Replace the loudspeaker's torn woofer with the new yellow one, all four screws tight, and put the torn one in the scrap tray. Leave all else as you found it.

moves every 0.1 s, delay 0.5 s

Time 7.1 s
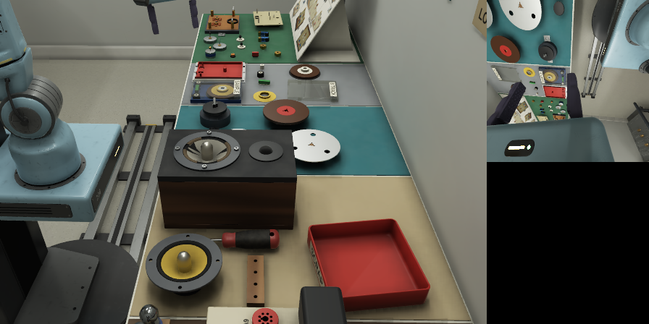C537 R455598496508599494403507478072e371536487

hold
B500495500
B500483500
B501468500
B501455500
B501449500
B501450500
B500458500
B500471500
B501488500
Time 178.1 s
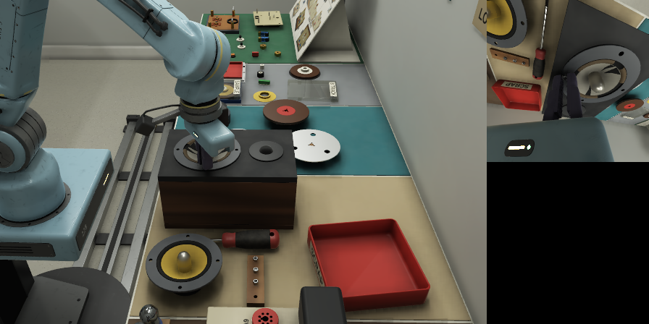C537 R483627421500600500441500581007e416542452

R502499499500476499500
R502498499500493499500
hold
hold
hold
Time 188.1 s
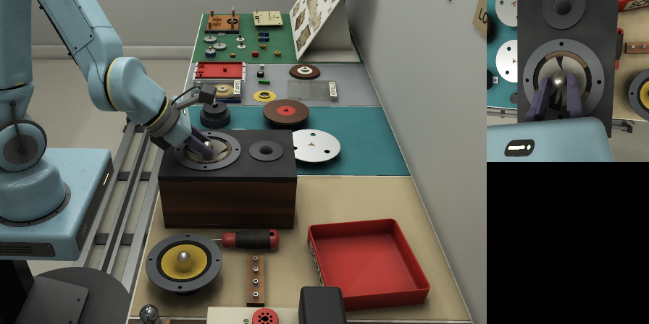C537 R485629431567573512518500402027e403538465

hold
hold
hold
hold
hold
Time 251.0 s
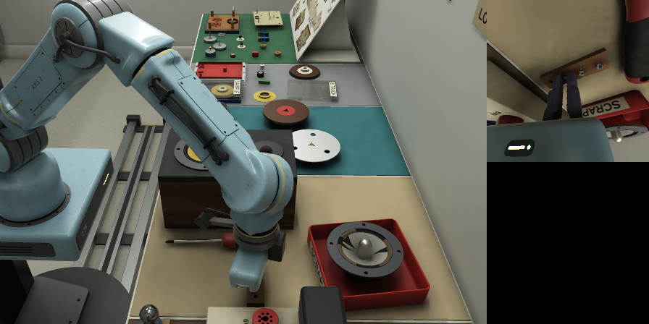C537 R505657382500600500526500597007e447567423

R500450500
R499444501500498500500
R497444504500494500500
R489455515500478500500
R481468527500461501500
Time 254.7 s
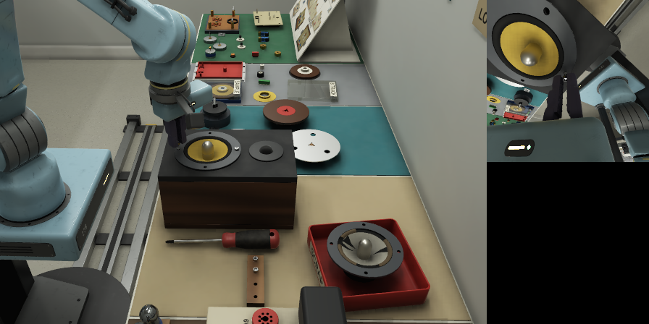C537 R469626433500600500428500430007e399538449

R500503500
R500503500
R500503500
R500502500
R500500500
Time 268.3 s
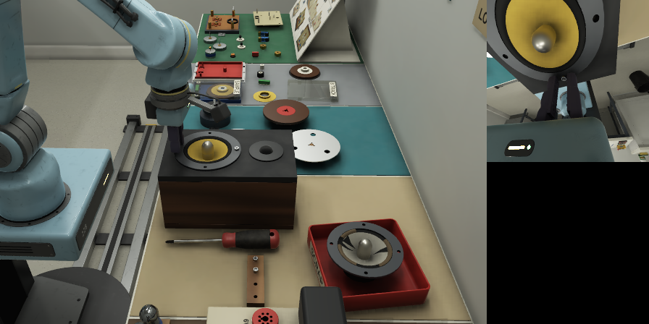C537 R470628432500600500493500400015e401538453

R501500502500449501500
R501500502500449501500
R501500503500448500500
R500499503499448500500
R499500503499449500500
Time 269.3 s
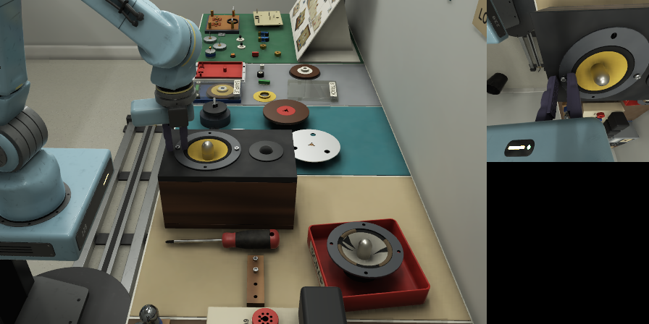C537 R471628434500600500596500527015e402538452

R497500500500451500500
R497500500500450500500
R498500500499450500500
R497500499499450500500
R498500498500450500500
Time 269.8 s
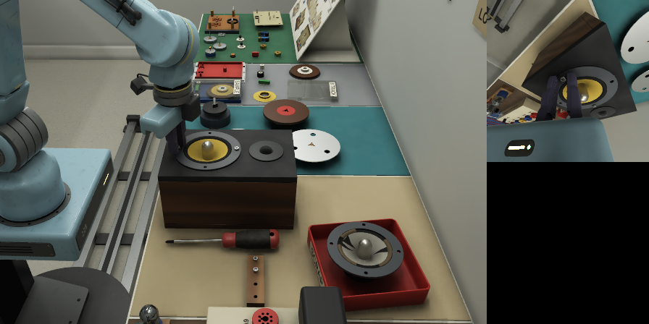C537 R470628435501600500535500594015e401538452

R498500498500450500500
R499500498500451500500
R499500497500450500500
R499500497500450500500
R500500498499450500500
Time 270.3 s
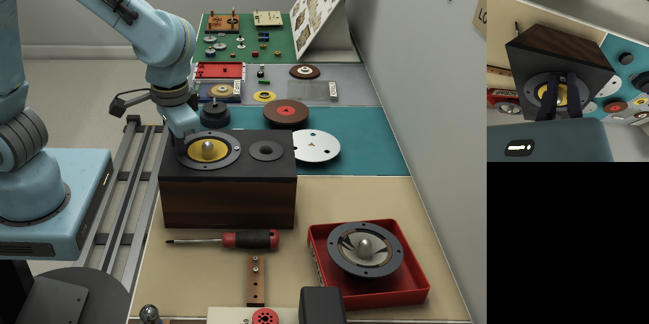C537 R469628435500600500446500584015e399537451

R500500497499450500500e499501494
R501500498500452500500
R502500498500454500500
R503500500500466500500
R502501500500484500492
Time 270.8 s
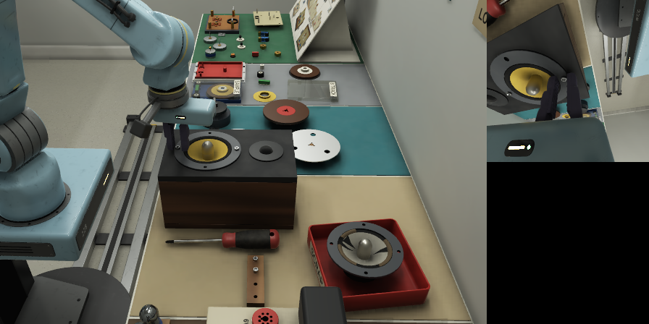C537 R468628434500600501400500507015e399537451

hold
hold
hold
R500500500500501500497
hold
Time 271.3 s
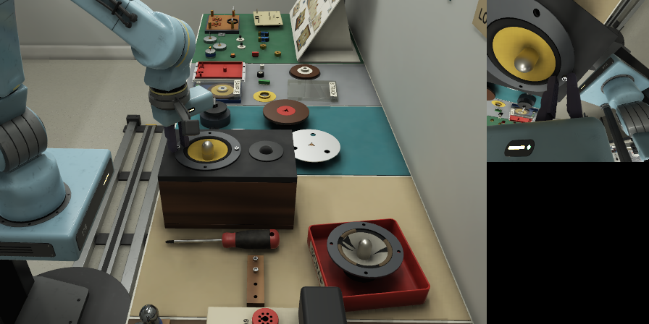C537 R469628433500600500427500432015e399538449

hold
hold
R500500501500521500500
R499500502500541500500
R499500502500549500500
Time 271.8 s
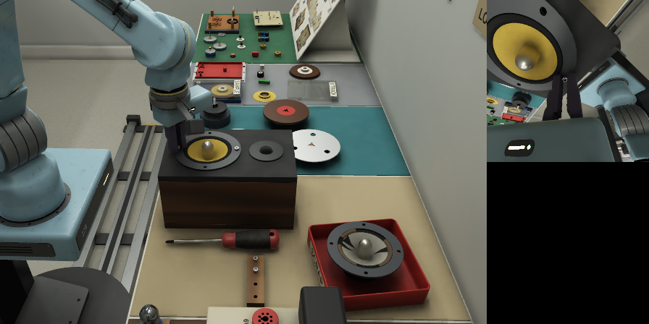C537 R469628433500600500429500430008e400538448

R500500502501549500500
R500500502501549500500
R500500502500549500500
R500500502500550500500
R501500502500550500500
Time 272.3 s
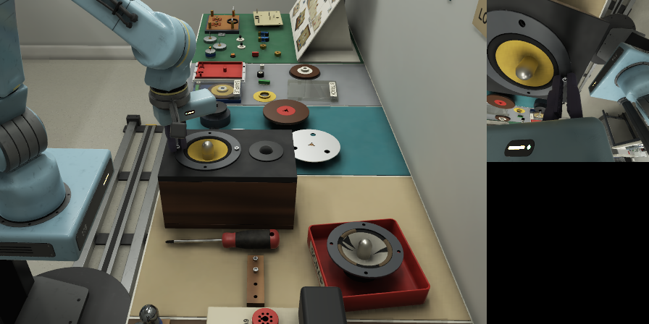C537 R469628434500600500407500462008e399538449

R501500502500550500500
R501500501500550500500
R501500501500549500500
R501500501500550500500
R501500501500550500500
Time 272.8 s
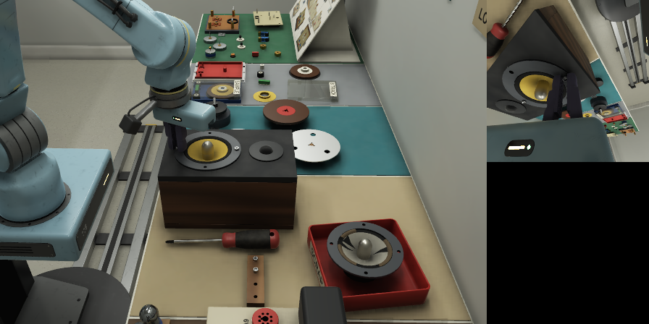C537 R469628434500600501414500551008e399538450

R502500500501550500500
R501500500501550500500
R501500500500550500500
R501500500500549500500
R501500499501550500500
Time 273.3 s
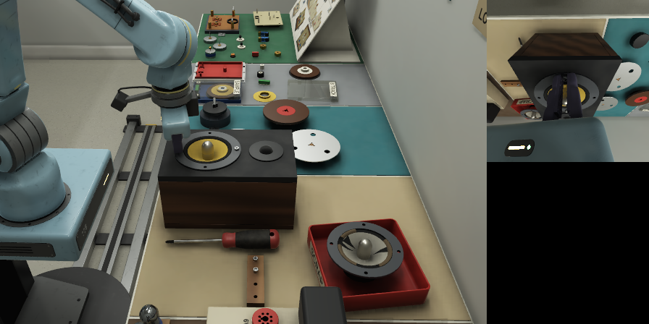C537 R470628435500600500490500600008e400538451

R501499499501550500500
R501499499501549500500
R500499499500550500500
R500499499500551500500
R500499499501552500500
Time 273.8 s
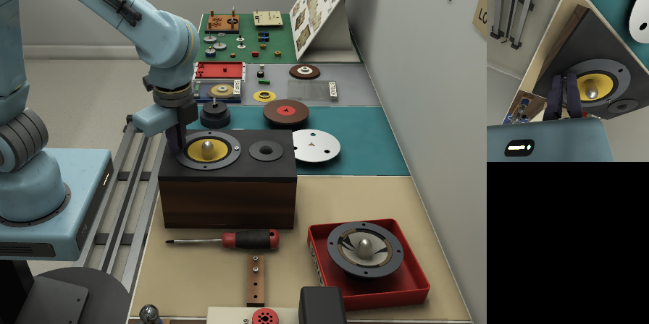C537 R471628434501600499574500567008e401538451

R500499499501551499500
R499499499501551499500
R499499499500550500500
R499499500500550500500
R499499500501550499500
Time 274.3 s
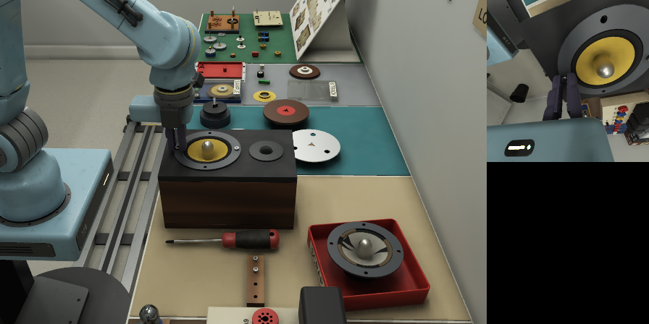C537 R471628434500600499598500481008e402538452

R499499500501550499500
R499499500500549500500
R499499501500547500500
R499499501500531499500
R500499500500513499507
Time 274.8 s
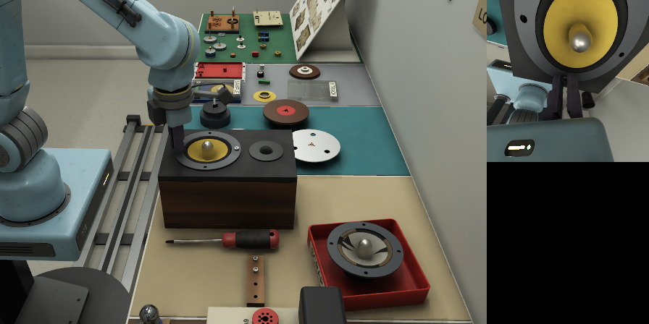C537 R470628433499600499542500409008e402538452

hold
hold
hold
R500500501
hold
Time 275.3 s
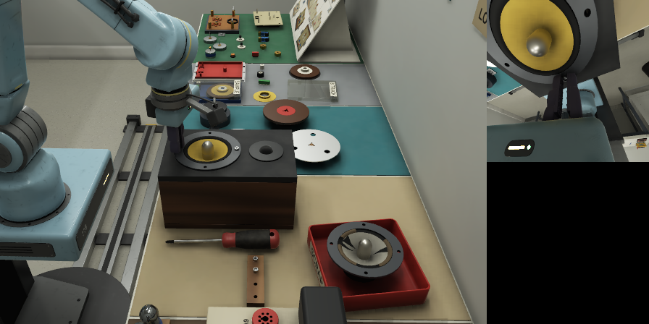C537 R469628433500600500470499405008e401538453

hold
R500500500501493500500
R500500498501484500500
R501500498500470500500
R502500499499457500500
R503500501499451501500
R503500501500449501500
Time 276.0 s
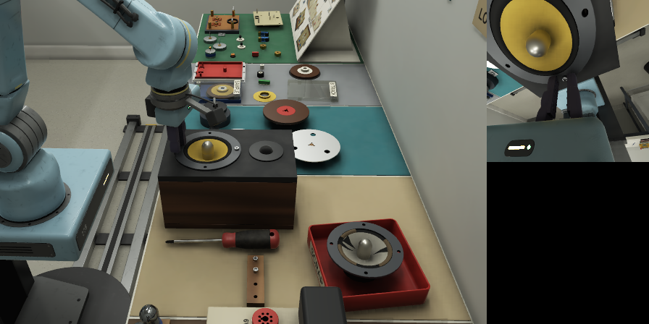C537 R470628433500600500470500405015e401538453

R503500501500449500500
R502500502500449500500
R501500502500448500500
R501500502500448500500
R501500503499448500500
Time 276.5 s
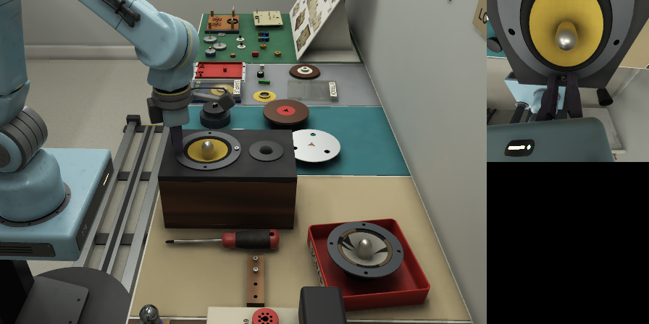C537 R470628433500600499538500408015e402538453

R501500503499449500500
R500500503500449501500
R499500502500449501500
R499500503500449500500
R498500502500450500500
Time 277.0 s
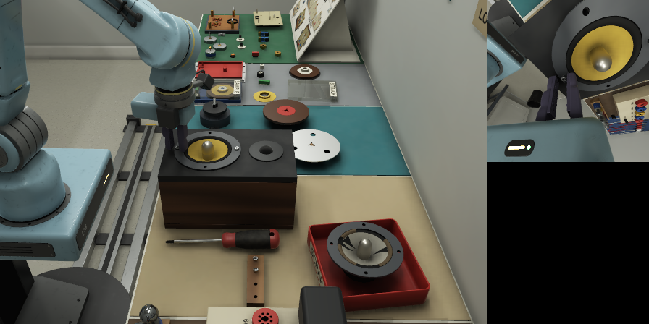C537 R471628434500600500598500480015e402538452

R498500502499450500500
R498501502499450500500
R497500501500450500500
R497500500500450500500
R497500500500451500500
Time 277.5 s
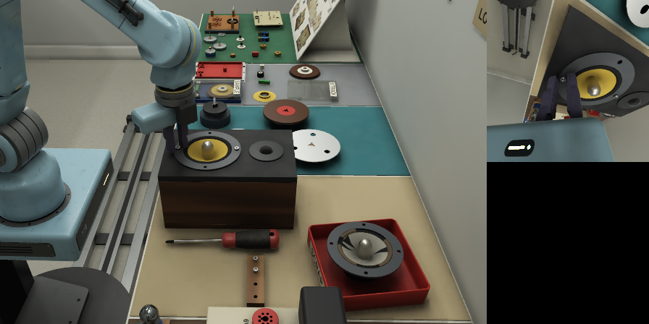C537 R471628435500600500574500568015e402538452

R497500500500451500500
R497500499500450500500
R498500498500450500500
R498500498499450500500
R499500497499451500500
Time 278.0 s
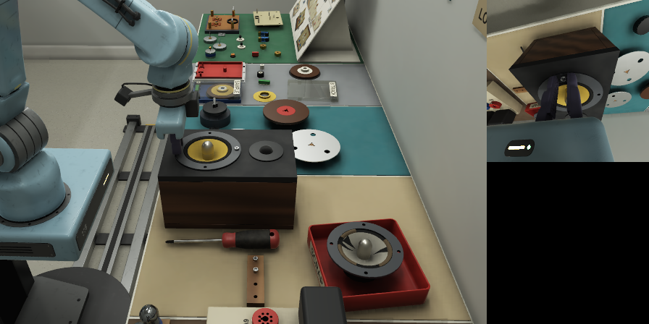C537 R470628436500600500490500599015e400538451

R499500497500450500500
R499500497500450500500
R499500498500450500500
R500500498500450500500
R502500498500452500500
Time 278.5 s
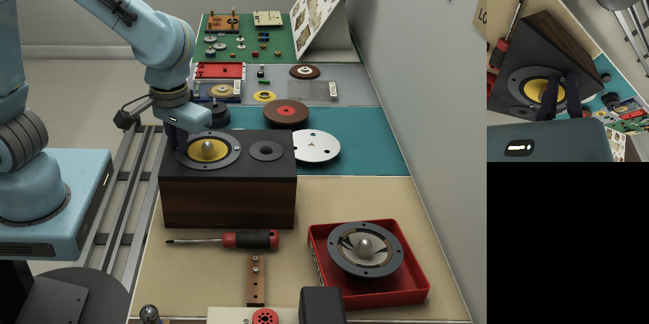C537 R468628435500600500414500551015e399538451

R503500498500455500500e501500494
R503500500500467500500
R501500499500485500492
hold
hold
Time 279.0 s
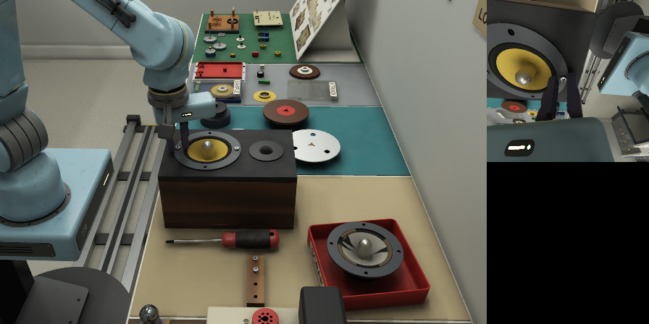C537 R468628433500600500408500462015e399538450

R500500501500501500497
hold
R500500500500500500497
hold
hold
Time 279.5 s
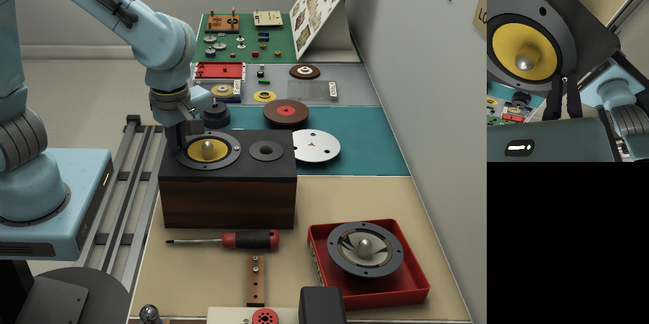C537 R469628433500600500429500430008e400538449

R500500501500521500500
R499500502501541500500
R499500502501549500500
R500500502500550500500
R500500502500549500500
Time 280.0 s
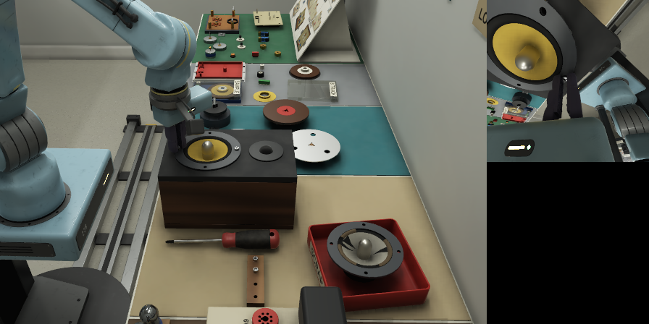C537 R469628433500600500429500430008e400538449

R500500502500549500500
R500500502500550500500
R501500502500550500500
R501500502500550500500
R501500501500550500500
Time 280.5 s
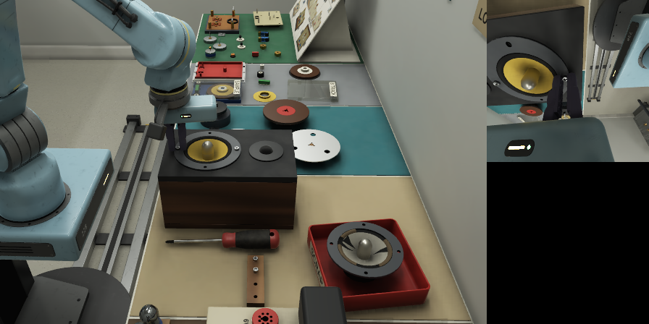C537 R469628434500600500400500499008e400538449

R501500501500549500500
R501500501500550500500
R501500501500549500500
R502500500501550500500
R501500500501550500500
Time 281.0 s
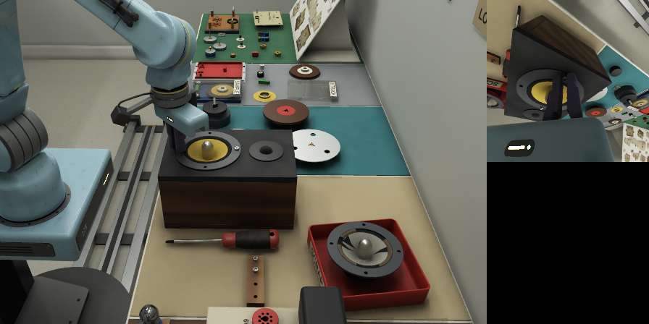C537 R469628435500600500439500579008e400538450

R501500500500550500500
R501500500500549500500
R501500499501549500500
R501500499501550500500
R501500499500550500500
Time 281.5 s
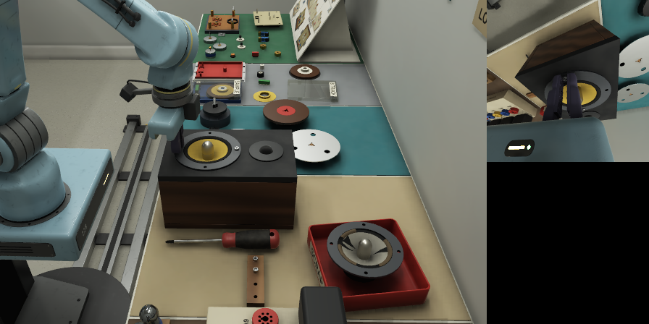C537 R470628435500600500527500596008e401538451

R500500499500550500500
R500500499501551500500
R500500499501551499500
R499500499500552499500
R499500499500551500500
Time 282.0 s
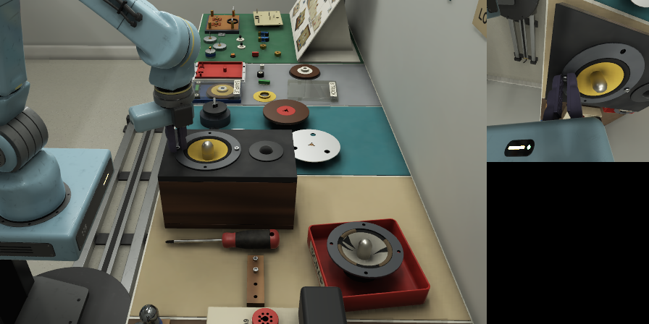C537 R471628434500600500593500536008e402538451

R499500499501552500500
R499500500501552500500
R499500500501550499500
R499499500500549499500
R498499500500550500500
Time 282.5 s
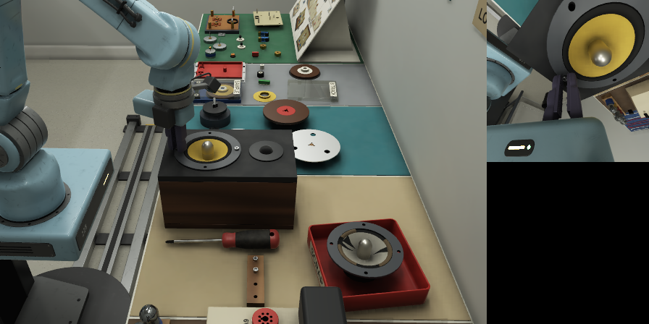C537 R471628433500600499584500445008e402538452

R499499501500547500500
R499499501500529499500
R500499500500510499507
hold
hold
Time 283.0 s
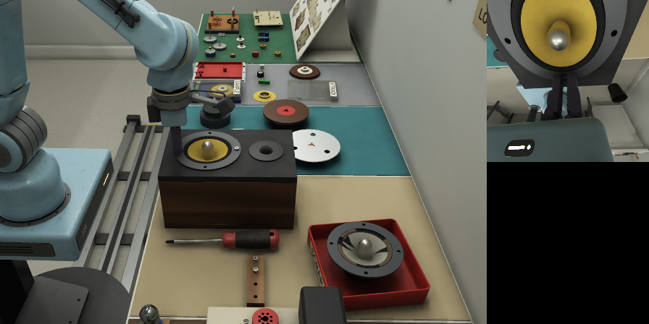C537 R470628433499600500504500400008e402538453

R500500501
hold
hold
R500494499
R500488497501498500500
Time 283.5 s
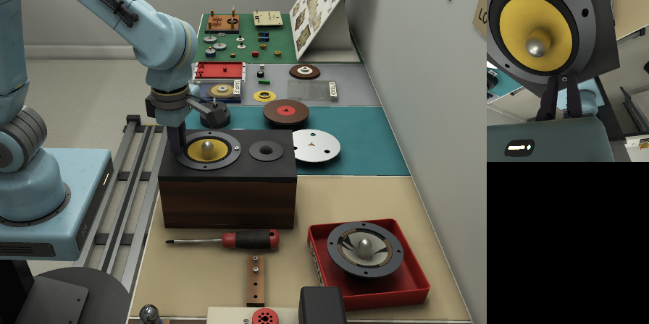C537 R469628433500600500469500405015e401538453

R506483491500485500500
R513482484500470500500
R518488480500461501500e514504490
R519496478500458501500
R520500477499456500500
R519501478500455500500
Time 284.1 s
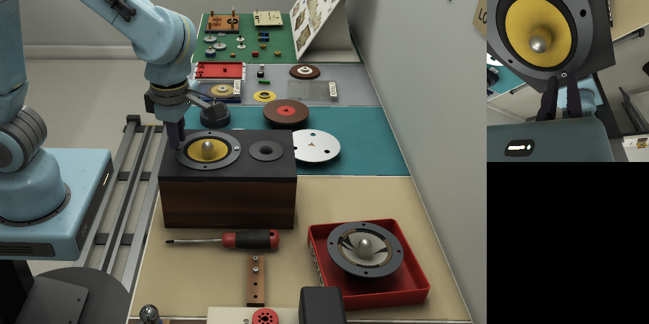C537 R470625432500600500473500404015e400538453

R519501479500455500500
R520501478500454500500
R519500479499454500500
R519500479499454500500
R519500479500453500500
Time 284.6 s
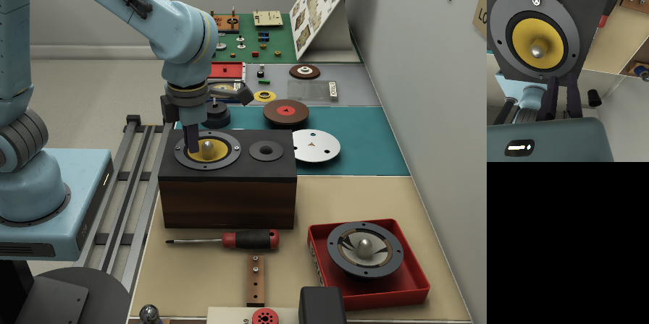C537 R479620421500600500546500411015e408540449

R518500479500453500500
R518500478499452500500
R518500479499451500500
R517501478500452500500
R517501478500452500500e512513475
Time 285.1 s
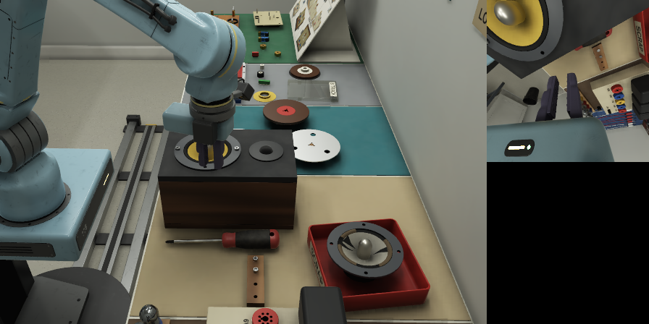C537 R490621410500600500597500476015e418544441

R517508477500451500500e512516473
R517519476500450500500
R513534482499462500500
R507548491499480499500
R502554498500493499500
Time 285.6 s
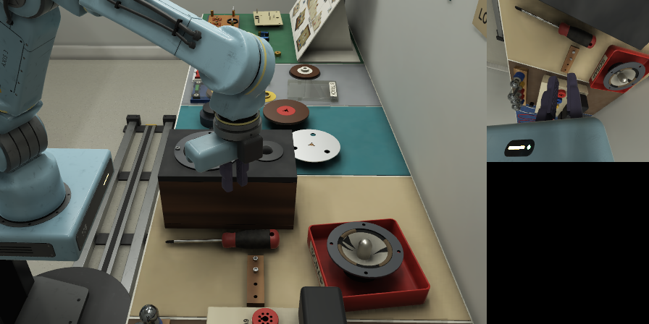C537 R499621398500600500579500561015e426550430

R500553500
R499541501500500500500
R499527501
R500514500
R500506500
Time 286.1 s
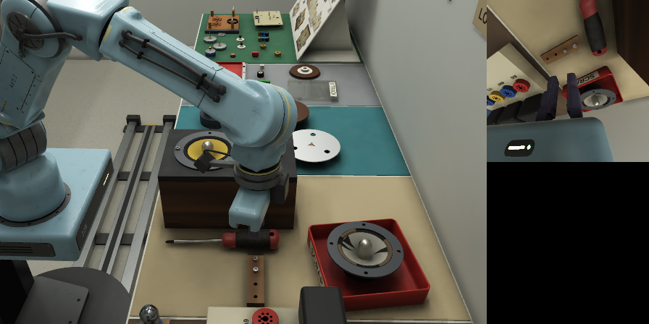C537 R506637389500600500526500597015e433560418

hold
hold
hold
hold
hold
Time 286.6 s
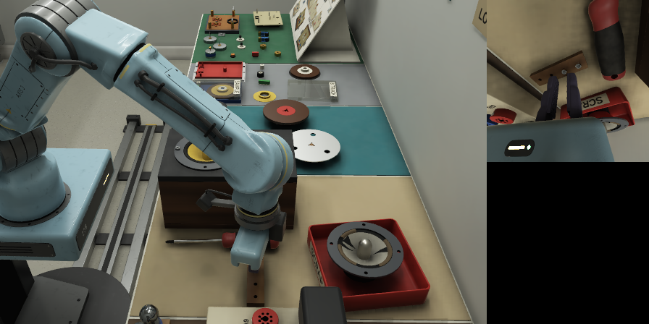C537 R506654389500600500526500597015e438565414

R500504500
R500509500
R500510499
R500507498
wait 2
R500500500500500500492
hold
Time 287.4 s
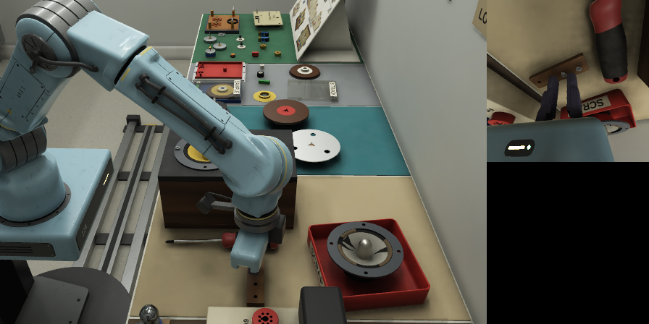C537 R506656389500600500526500597015e439566414

hold
R500500500500500500497
hold
hold
R500495500
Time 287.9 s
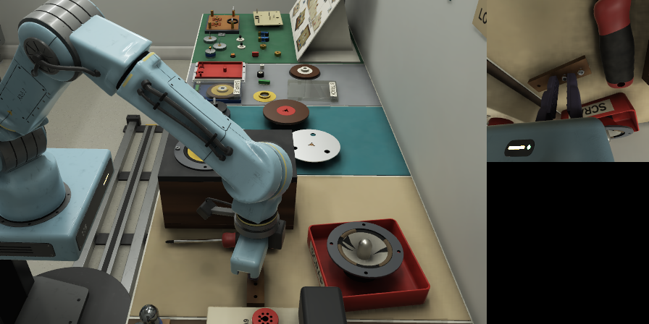C537 R506657388500600500526500597012e439566413

R500488500
R500479500
R500471500
R500459500
R500449500e487486508
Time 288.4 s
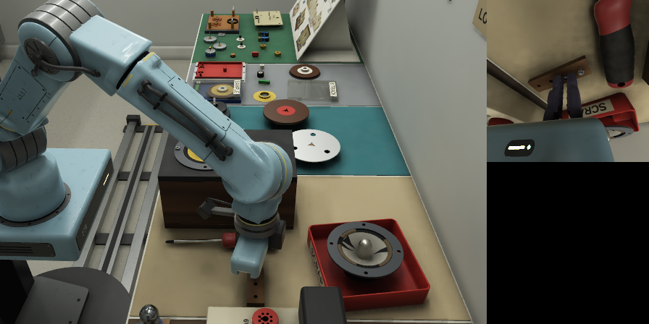C537 R506657388500600500526500597007e439566413

R499443502500497500500e486486508
R497444507500490500500
R492457520500473501500
R487473533499457501500
R484487540499447500500
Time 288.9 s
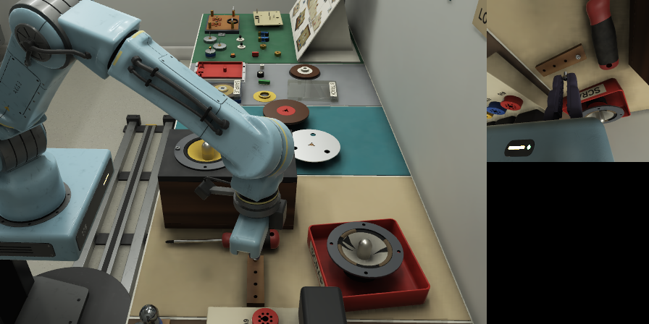C537 R506644388500600500526500597007e436562416

R483495542500444500500
R483500540500445500500
R483501540500445500500
R484500540500445500500e482490508
R485500540500444500500
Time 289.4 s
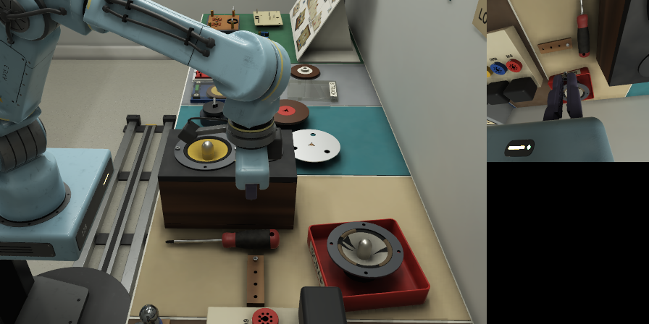C537 R503619396500600500489500599007e427553422

R485499539500445500500
R485500540500445501500
R485500540500444500500
R486501538500447500500
R488504533500455500500
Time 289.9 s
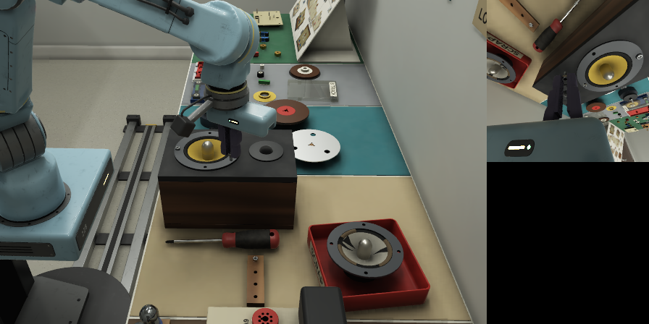C537 R493618419500600500409500541007e415546429

R492508525500465500500
R496512513501481500500
R499513504
R500509500
hold
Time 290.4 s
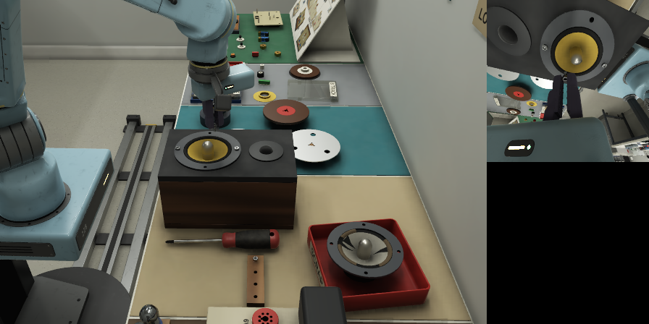C537 R485618440500600500418500443007e408542435

hold
hold
hold
hold
hold
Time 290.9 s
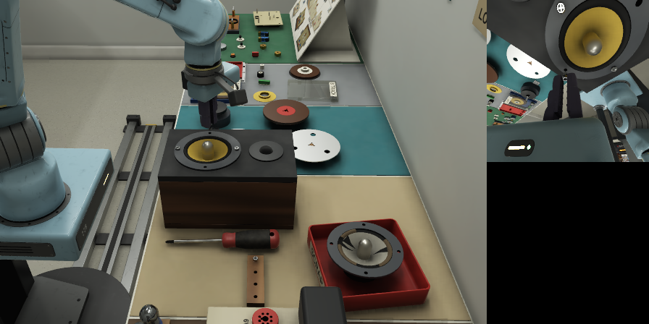C537 R483624446500600500441501420007e408542435

R500501500
R500503500499499501500
R500504500
R500504501
hold
R500502500
R500502499
R500502499
R500502499
